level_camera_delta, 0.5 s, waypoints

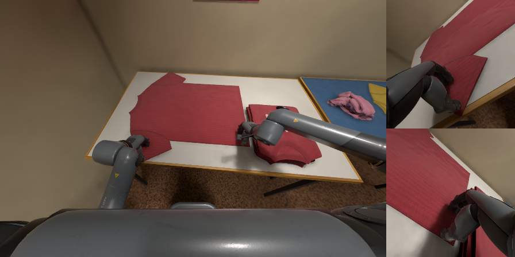R 252 568 343, 0 100 -1, 9 1 100, 50, tips 17 14 124, 27 80 125, 6 80 124, -16 81 121. L -238 569 268, -1 100 -2, -7 -2 -100, 50, tips 17 -14 124, 27 -80 125, 6 -80 124, -16 -81 121. Base. Head 0 55. Camera 594, 0 82 57, 100 0 0

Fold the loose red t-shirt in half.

R500510500501500500500t500500500i500500499m500500499r500500500 L500509500500500500499t500500500i500500499m500500499r500500500 B500500500
